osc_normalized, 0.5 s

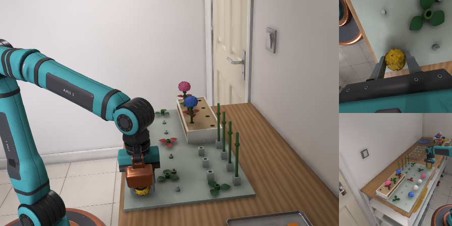R 485 -256 33, 0 0 -100, 100 6 0, 48. Camera 572 -1054 595, 1 92 -39, 100 -3 -7

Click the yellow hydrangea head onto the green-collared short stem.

[0.074, 0.193, 0.367, 0.002, -0.009, 0.000, 0.21]
